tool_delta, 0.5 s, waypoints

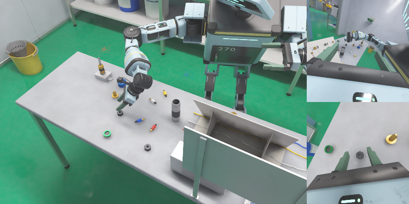R -234 994 898, -66 75 -1, -1 0 100, 54. L 425 692 863, -98 7 18, 17 -14 98, 110. Camera 1073, -4 74 67, 100 6 0

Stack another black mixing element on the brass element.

R466500548 L500500500
